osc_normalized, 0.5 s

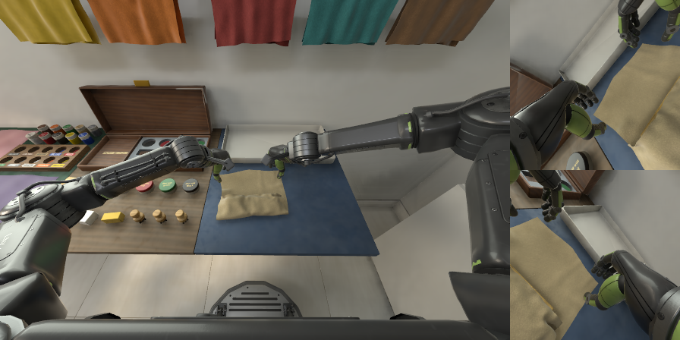R 520 -75 850, 1 0 -100, 93 37 1, 43, tips 15 18 124, 21 76 125, 4 76 125, -12 77 122, -28 79 109. L 506 119 846, 1 1 -100, -94 33 0, 43, tips 15 -18 124, 21 -76 125, 4 -76 125, -12 -77 122, -27 -79 109. Base. Head 0 49. Camera 101 0 1329, 66 0 -75, 0 -100 0

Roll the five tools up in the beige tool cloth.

[0.049, 0.048, -0.182, -0.003, -0.023, 0.138, 0.09, 0.000, 0.000, 0.000, 0.000, 0.000, 0.000, 0.000, 0.000, 0.000, 0.000, 0.000, 0.000, 0.000, 0.000, 0.000, 0.040, -0.053, -0.179, -0.002, -0.003, 0.065, 0.10, 0.000, 0.000, 0.000, 0.000, 0.000, 0.000, 0.000, 0.000, 0.000, 0.000, 0.000, 0.000, 0.000, 0.000, 0.000, 0.000, 0.000, 0.000, 0.000, 0.000]
